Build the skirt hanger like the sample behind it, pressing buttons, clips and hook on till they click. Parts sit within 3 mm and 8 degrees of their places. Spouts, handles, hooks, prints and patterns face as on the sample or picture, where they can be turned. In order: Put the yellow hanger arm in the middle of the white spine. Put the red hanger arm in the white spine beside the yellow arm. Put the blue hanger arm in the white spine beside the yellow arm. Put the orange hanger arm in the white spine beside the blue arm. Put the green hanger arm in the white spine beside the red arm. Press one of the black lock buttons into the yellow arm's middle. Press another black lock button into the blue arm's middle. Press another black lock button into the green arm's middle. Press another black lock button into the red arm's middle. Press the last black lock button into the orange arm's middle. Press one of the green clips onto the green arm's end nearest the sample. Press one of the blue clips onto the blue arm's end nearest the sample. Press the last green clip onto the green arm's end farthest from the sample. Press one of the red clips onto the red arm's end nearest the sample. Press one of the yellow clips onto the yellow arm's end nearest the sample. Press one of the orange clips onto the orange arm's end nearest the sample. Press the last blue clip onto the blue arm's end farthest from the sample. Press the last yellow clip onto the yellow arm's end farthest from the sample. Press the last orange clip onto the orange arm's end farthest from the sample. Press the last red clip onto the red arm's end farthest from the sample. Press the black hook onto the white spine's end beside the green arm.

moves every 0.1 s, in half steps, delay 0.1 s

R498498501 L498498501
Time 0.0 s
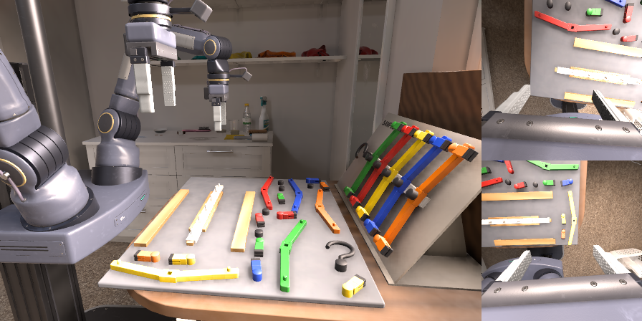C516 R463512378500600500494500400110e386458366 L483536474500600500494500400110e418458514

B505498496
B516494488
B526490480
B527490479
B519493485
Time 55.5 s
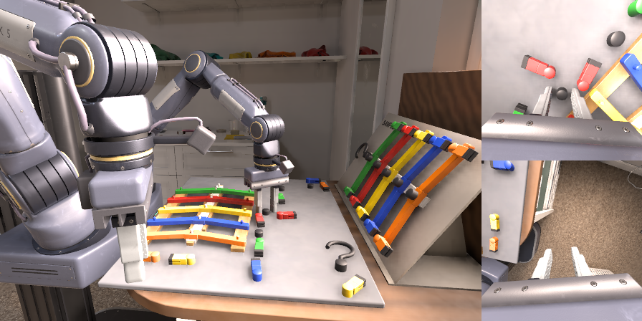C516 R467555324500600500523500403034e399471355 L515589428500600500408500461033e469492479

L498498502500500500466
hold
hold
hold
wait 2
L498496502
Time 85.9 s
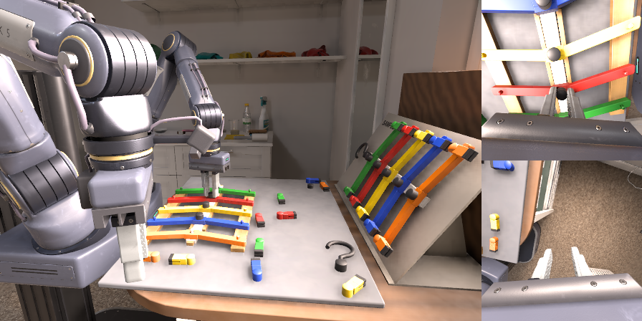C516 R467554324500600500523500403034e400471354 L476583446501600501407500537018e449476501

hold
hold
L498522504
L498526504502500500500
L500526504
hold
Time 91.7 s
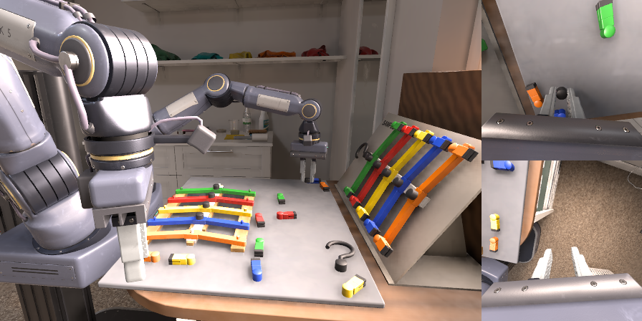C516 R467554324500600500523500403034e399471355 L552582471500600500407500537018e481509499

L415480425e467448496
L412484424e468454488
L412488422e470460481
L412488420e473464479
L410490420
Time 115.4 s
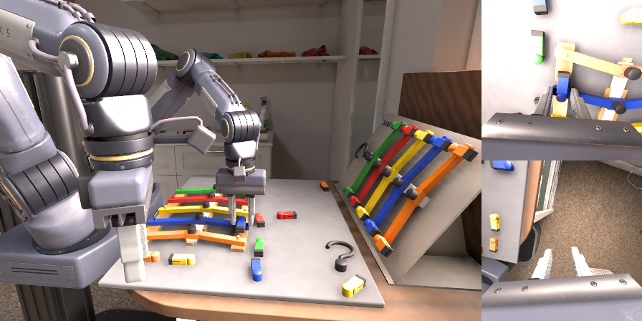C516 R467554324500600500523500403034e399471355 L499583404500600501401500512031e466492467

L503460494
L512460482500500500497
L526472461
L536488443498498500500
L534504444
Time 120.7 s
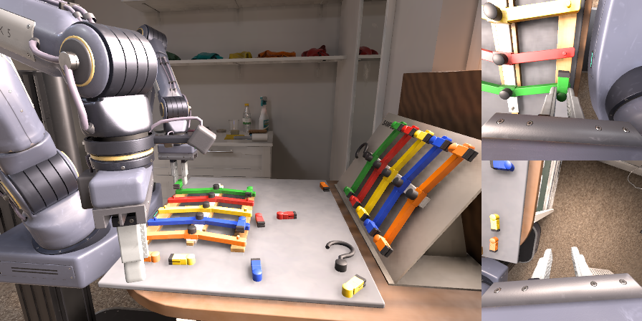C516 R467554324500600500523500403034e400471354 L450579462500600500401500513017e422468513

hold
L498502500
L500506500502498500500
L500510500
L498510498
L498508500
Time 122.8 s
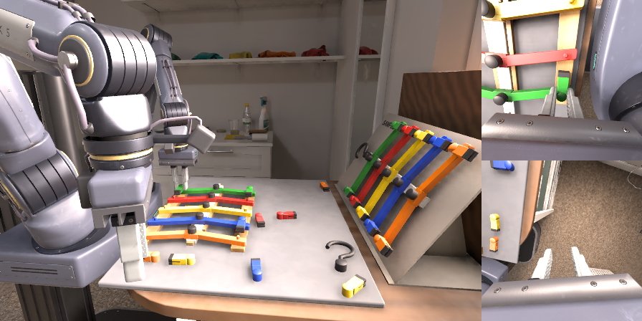C516 R467554324500600500523500403034e400471354 L451583461500600501401500512017e427468510

hold
hold
L498506502
L498500502500500500514
hold
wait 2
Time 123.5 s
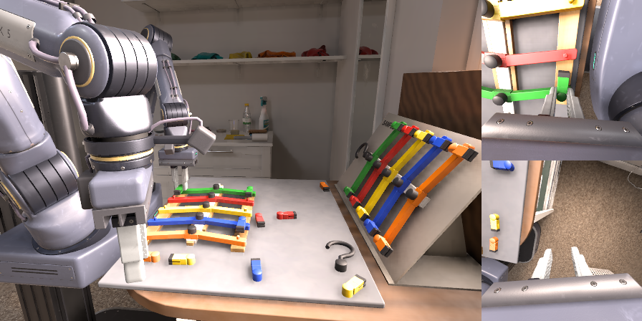C516 R467555324500600500523500403034e400471354 L450583461500600501401500512017e427469510

hold
L498498502
L498496502
L498484502
L500470500
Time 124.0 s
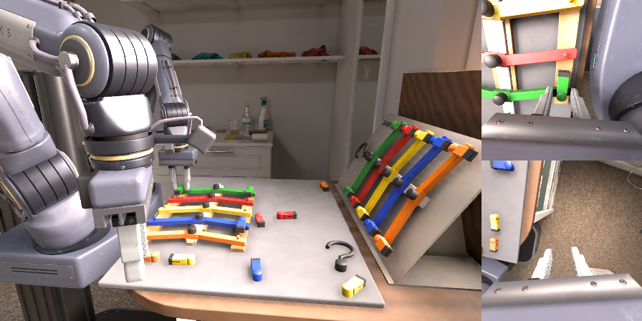C516 R467554324500600500523500403034e400471354 L450583462500600501401500512031e427469510

L507454495500494500500
L521444489500486500500
L548442476500468500500
L574444461500448498500
L591458451500436498500
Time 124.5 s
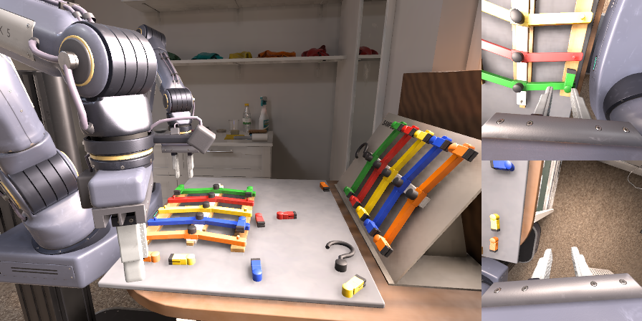C516 R467554324500600500523500403034e400471354 L456571459500600501400500500031e422468513

L599474448498432500500
L604484445498428500500
L604492445500428498500
L606500443500426498500
L602506446500428498500
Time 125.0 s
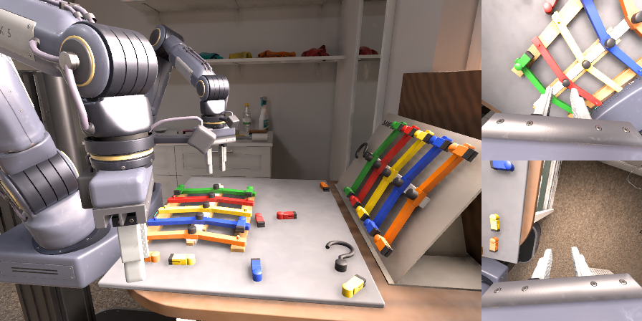C516 R468554324500600500523500403034e400471354 L483564444499600501420500439031e441471500

L602514446500428498500
L604520445500426498500
L599526448500430498500
L595534451498434496500
L576540461498448496500
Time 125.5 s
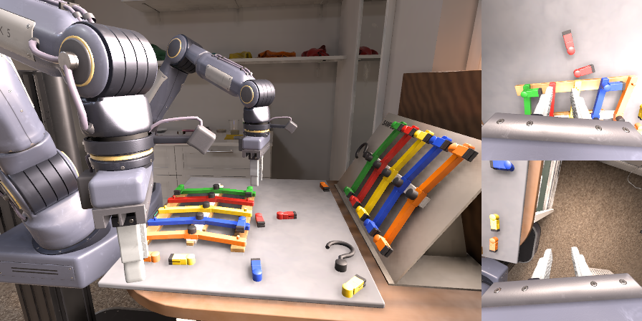C516 R467554324500600500523500403034e400471355 L512568429499600501476501403031e459482479

L553540472498462498500
L532534484500478498500
L513526494500490498500
L504514500
hold
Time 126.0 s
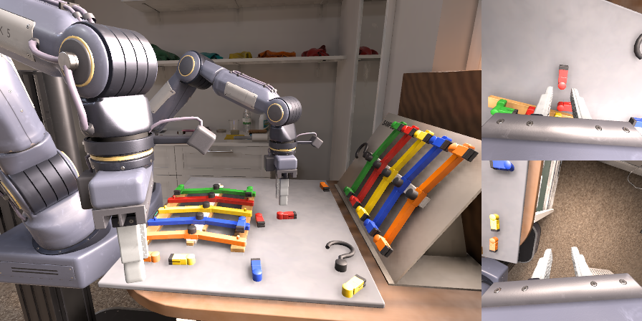C516 R467554324500600500523500403034e399471355 L525578422500600501508501400031e467493468

L498500502498500500500
hold
L498500502
L498514500
L496530500
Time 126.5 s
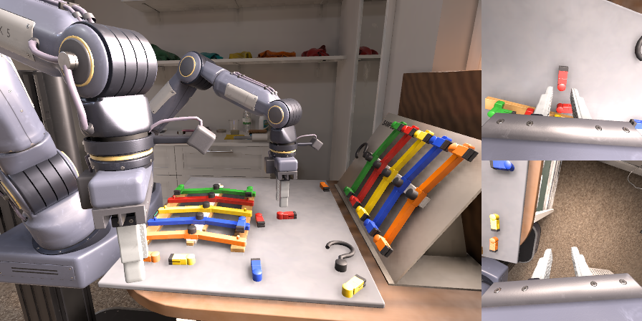C516 R467554324500600500523500403034e399471355 L525579422500600500508500400031e468494469

L498536502
L498534504
L498528502
L498518502500500500469
L498508502
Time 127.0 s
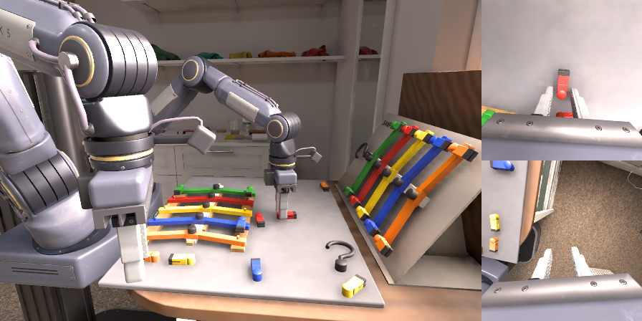C516 R467554324500600500523500403034e399471355 L525587422500600500508500400031e470496467

hold
hold
hold
hold
hold
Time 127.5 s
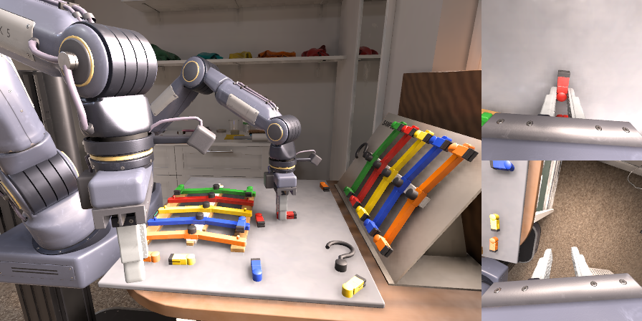C516 R467554324500600500523500403034e399471355 L525589422500600500508500400017e470497467

hold
L498496502
L498486502
L498472502500504500500
L493462505500516500500
L485460512500532500500
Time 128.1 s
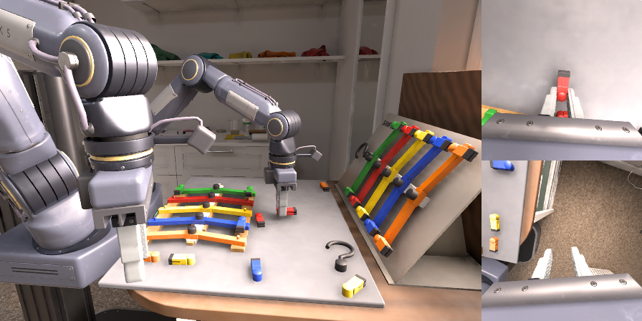C516 R467554324500600500523500403034e399471355 L525585422500600500505500400017e469496468

L476464519500548500500e490478535
L471472524500562500500
L467480524500572500500
L465484524500576500500
L465488524500578500500
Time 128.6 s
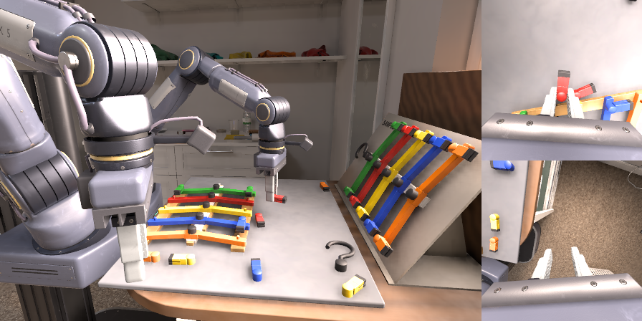C516 R467554324500600500523500403034e399471355 L518577427500600500453500412017e466489477

L467490526500576500500
L467494526500576500500
L465496526500576502500
L467500524500574502500
L469502524500572500500
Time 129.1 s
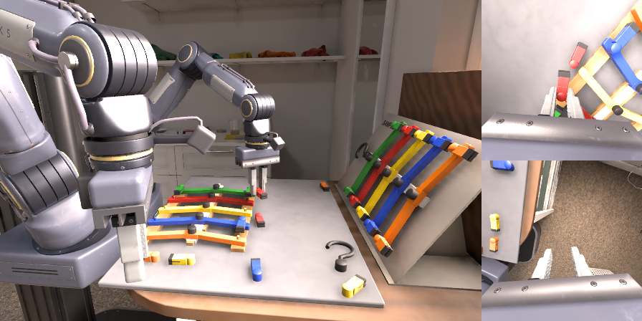C516 R467554324500600500523500403034e399471355 L509576433500600500407500464017e463485487

L472506521500562500500
L478508519500550500500
L483510512500532500500
L491510507500518500500
L494506503500510500500
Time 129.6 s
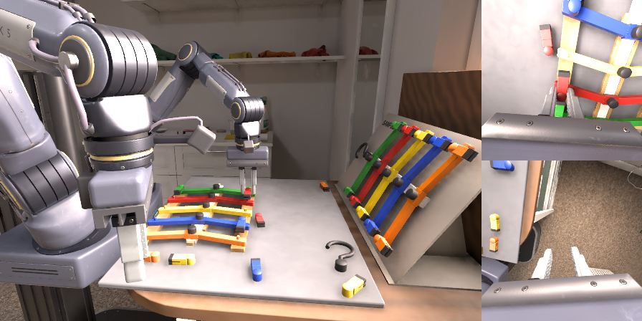C516 R467554324500600500523500403034e400471355 L503578438500600500400500510017e462484494

hold
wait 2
L498502502
L500506502502498500500
L500510502
L498510502
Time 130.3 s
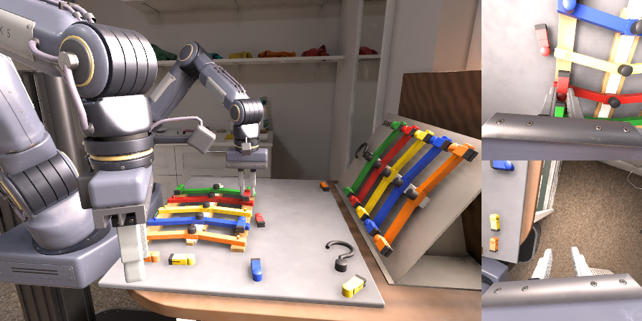C516 R467554324500600500523500403034e399471355 L503579438500600500401500512017e462485494

L498508502
L498506504
hold
L500500500
L500500498
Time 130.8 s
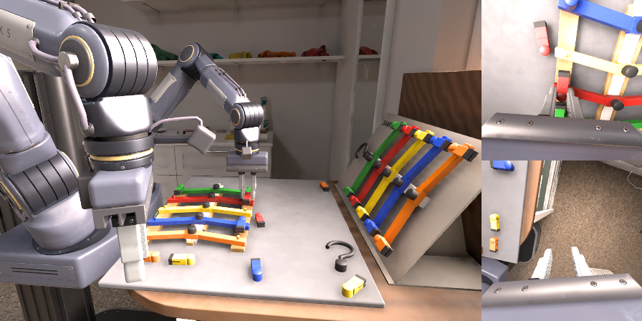C516 R467554324500600500523500403034e399471355 L503582438500600501401500512017e463485494

L498498498
L496500498
L494500503
L496500504
L500502504
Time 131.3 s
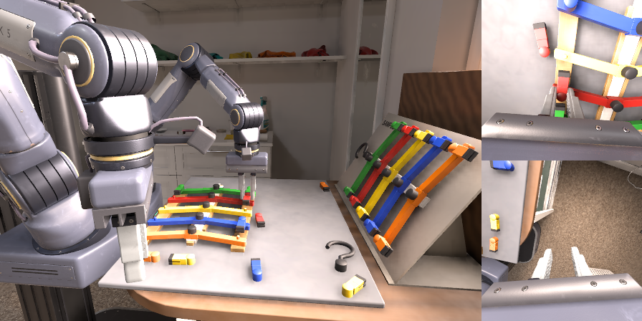C516 R467554324500600500523500403034e399471355 L503582438500600501401500512017e463485493

L500508502
L500510500
L498510500
L498512502
L498518502
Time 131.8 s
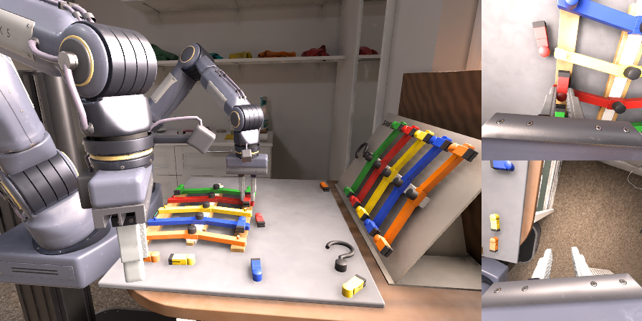C516 R467554324500600500523500403034e400471355 L503583438500600501401500512017e464486493

L498522502
hold
hold
R502504514500502500497 L498510500
R502510530500504500500 L498502500500500500513
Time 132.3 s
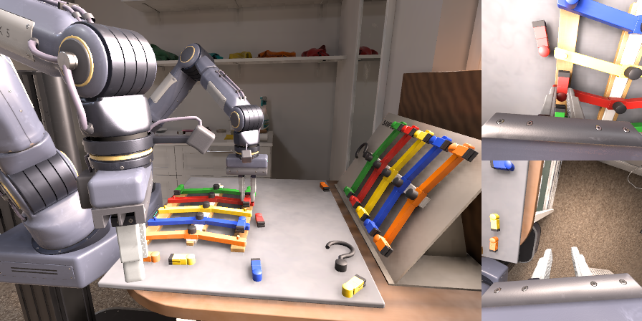C516 R467554324500600500523500403034e400471354 L503583438500600501401500512017e464486493

R502516548500506500500 L498500500
R503522562500510500500 L498498500
R504532582500512500500 L498486500
R505540598500514500500 L498470504
R506542602500516500500 L496458521500494500500
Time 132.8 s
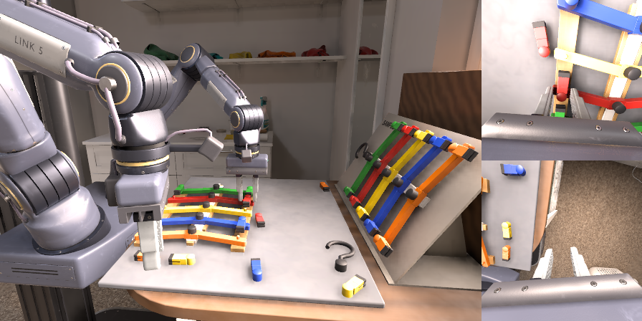C516 R469561338499600500515500401031e399471356 L503582438500600501401500512030e463486493

R506542602502516498500 L495456539500486500500
R506542600500516498500 L492456567500476500500
R505542598500514500500 L489458592500468500500
R503536580502512500500 L486464606500464500500
R503532564502510500500 L487468612500460500500
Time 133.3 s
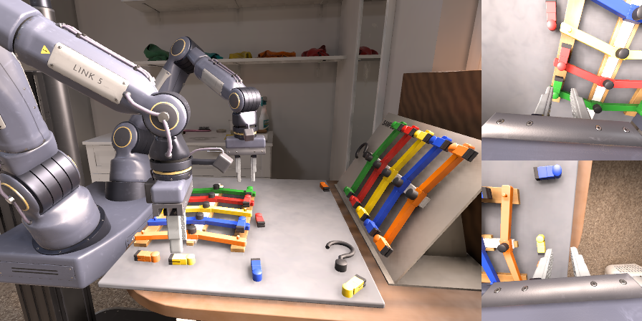C516 R471572365500600499501499400031e405471356 L502571451500600501400500496030e453479502

R501524544500508500500 L485470613500460500500
R501516524500504500500 L487474612500462500500
R499506510 L487474612500460500500
L487476612500460500500
L485478613500460500500
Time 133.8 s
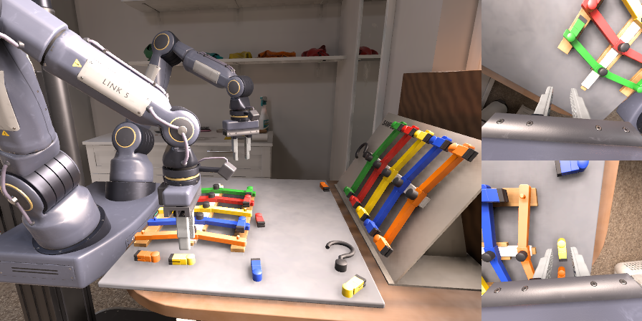C516 R471578375500600500496500400031e412473355 L498564482500600500409500459030e435473515

L485480613500460500500
L487480614500460500500
L487480614500460500500
L487480614502460500500
L487482608502462500500
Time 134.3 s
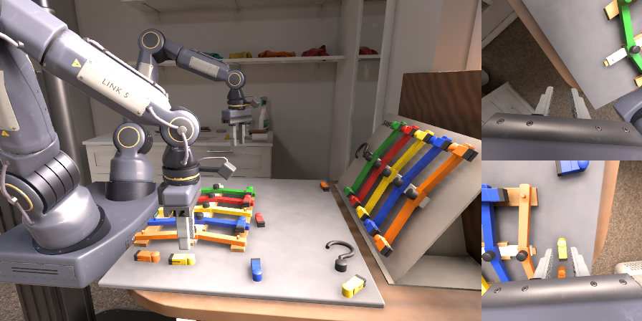C516 R471578375500600500496500400031e412473355 L495558513500600500431500428030e422471519

R498500500 L488486590500468500500
L490488572500474500500
L494492549500482500500
L494494533502488500500
L496496515
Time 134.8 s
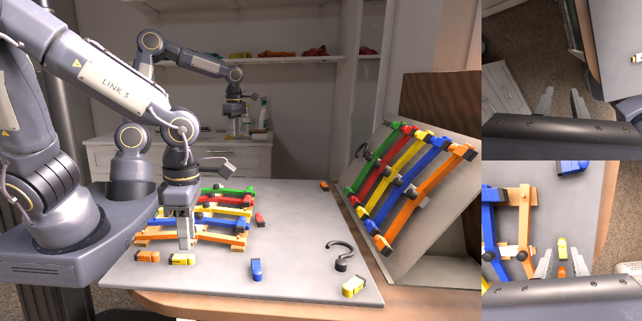C516 R471578375500600500496500400031e412473355 L493555535500600499453500412030e420470521

hold
L498500500500500500500
hold
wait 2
L498498498
R500500496
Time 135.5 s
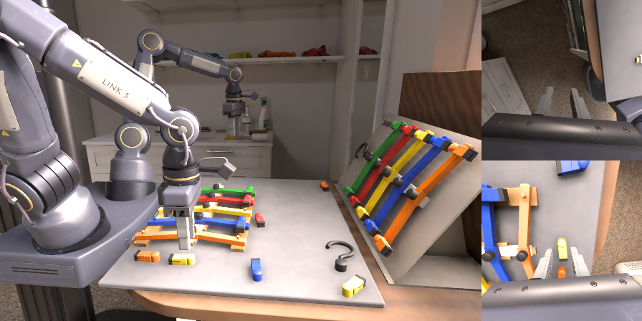C516 R471578375500600500496500400031e412473355 L492555537500600500455500411030e420471521

hold
hold
hold
R498514500
R498532500
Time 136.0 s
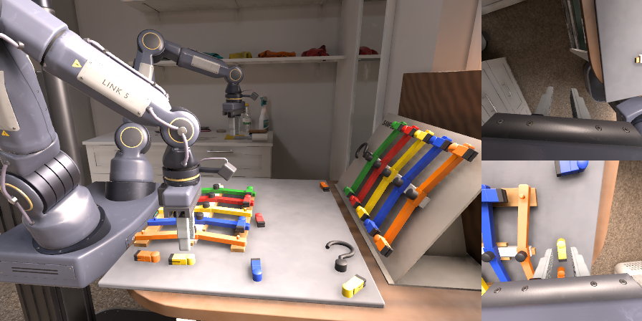C516 R472579375500600500496500400031e412473355 L492554537500600500455500411030e420471521

R498538500 L500500498
R498534500
R498526498
R498520500500500498469
R498510500
